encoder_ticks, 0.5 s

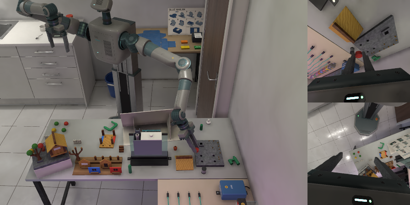R joints 129 34 -88 114 -51 97 -96, 421 -123 586, 0 1 -100, 0 100 1, 128. L joints 60 85 -89 72 -118 58 -87, 413 898 133, 1 51 -86, -100 1 0, 28. Torso joints 810. Base. Camera 1569 1299 1491, -66 -40 -63, -50 86 -2
3511,2430,1049,3346,1470,3153,954,128,2732,3012,1034,2867,705,2713,1058,28,810,0,0,2048

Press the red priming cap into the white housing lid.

3514,2434,1050,3353,1474,3153,957,128,2733,3019,1035,2878,702,2715,1063,0,810,-1,0,2047
